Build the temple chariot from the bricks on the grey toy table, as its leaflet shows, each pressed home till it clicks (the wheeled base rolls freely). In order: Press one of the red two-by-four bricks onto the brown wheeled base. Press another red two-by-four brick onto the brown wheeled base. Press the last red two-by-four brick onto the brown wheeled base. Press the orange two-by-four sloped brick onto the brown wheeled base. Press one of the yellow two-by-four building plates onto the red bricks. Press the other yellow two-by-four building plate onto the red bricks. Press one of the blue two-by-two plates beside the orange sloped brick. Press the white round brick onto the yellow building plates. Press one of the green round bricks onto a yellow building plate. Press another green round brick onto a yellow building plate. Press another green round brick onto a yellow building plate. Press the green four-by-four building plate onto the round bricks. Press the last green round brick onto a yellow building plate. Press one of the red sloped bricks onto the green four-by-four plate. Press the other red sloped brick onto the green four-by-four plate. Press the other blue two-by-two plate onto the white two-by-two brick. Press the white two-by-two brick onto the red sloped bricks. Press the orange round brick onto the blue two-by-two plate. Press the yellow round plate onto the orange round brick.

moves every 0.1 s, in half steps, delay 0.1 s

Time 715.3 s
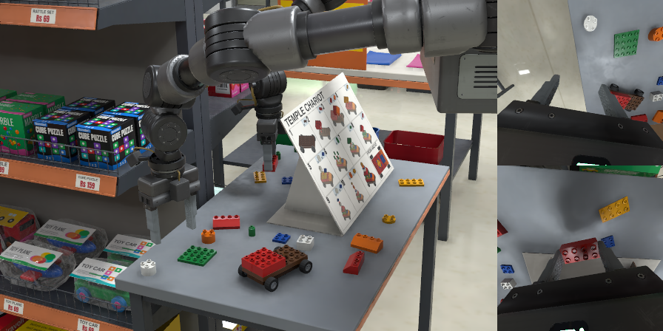C522 R506676684500600500516500599062e545568712 L456663570501600500575499567074e494563532

R467494384500494500500 L475494496
R469494383500486500500
R475494380500476500500
R480496378500468500500
R489496378500464500500
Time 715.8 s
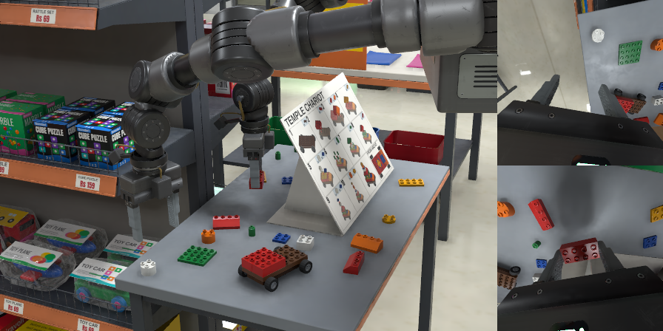C522 R498675655500600500507500600062e529571694 L449661569500600500575500567074e496564537

R497498379500464500500
R507498379500462500500e455504410
R515498380500462500500e461502409
R523496381498462500500
R530498382498464500500 L500500500
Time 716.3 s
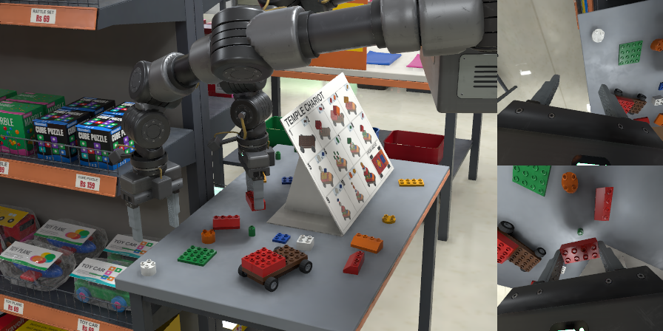C522 R498675628500600500478500598062e517573672 L449662569500600500575500567074e496564537

R538502385500464500500
R539504390500464500500
R539508401500464500500
R531512414500466500500
R522520438500472500500
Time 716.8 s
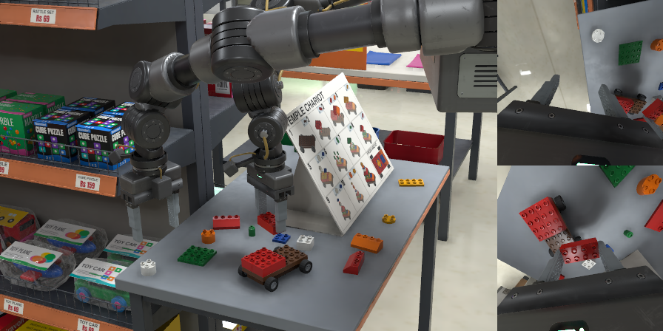C522 R507675596500600500446500584062e513576649 L449662569500600500575500567074e496564537

R514524461498480500500
R509518482
hold
R500500502500500500500
hold
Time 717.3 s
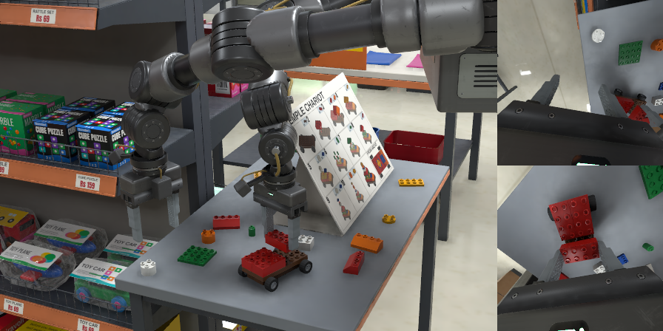C522 R510679587500600499434501575062e513579640 L449662569500600500575500567074e496564537

hold
hold
hold
R500506498
R500512498500498500500
R500522498
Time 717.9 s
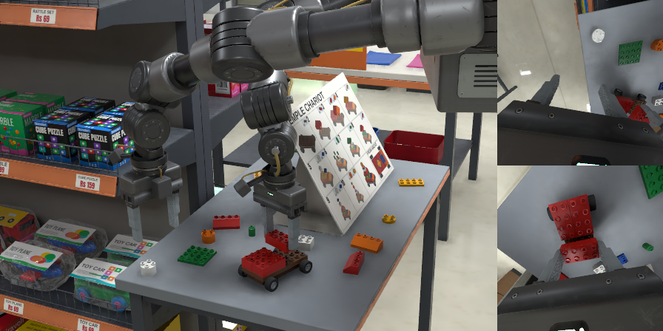C522 R510679587500600499434501575062e513579640 L449662569500600500575500567074e496564537

R500528498
R499522496
R495512497500500502500
hold
R500504498
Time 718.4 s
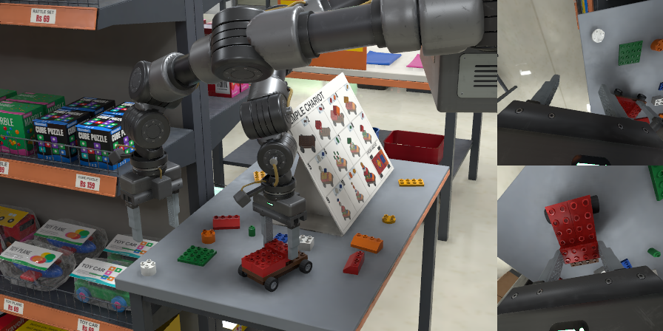C522 R510684586500600500433500575062e514583638 L449662569500600500575500567074e496564537

R500504498
R500508498
R500516500
R500524500
R502524502
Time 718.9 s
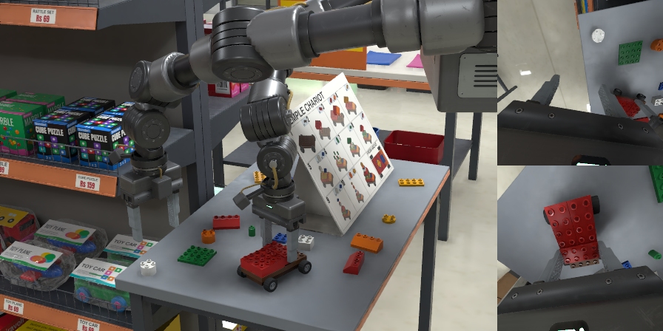C522 R509686586500600500433500575062e515583637 L449661569500600500575500567074e496564537

hold
hold
R502518502
hold
hold
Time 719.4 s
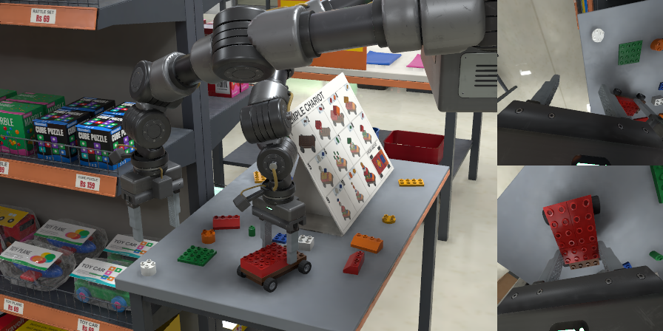C522 R509686586499600500433500574062e515584637 L450662569500600500575500567074e496564537

R502510502
R502502502
R502500502
R500500500500500498512
hold
